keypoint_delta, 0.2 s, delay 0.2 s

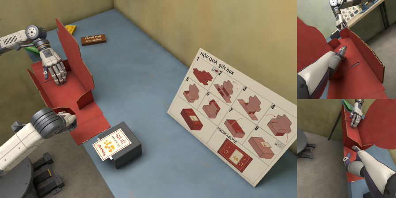R -319 769 479, 1 99 -10, -9 10 99, 0, tips 38 83 86, 26 144 95, 5 40 64, -9 38 59, -21 37 54. L -456 803 827, 12 97 -22, -59 25 77, 0, tips 56 -104 74, 21 -106 124, 4 -108 126, -12 -107 122, -28 -90 109. Camera 1604, 0 76 65, 100 1 0

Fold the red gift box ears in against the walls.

R508498556513500504501500500t500500500i500500501m500500500r500500500l500500500 L504509501491500500491501500t499500501i500500501m500506501r500499500l500500500
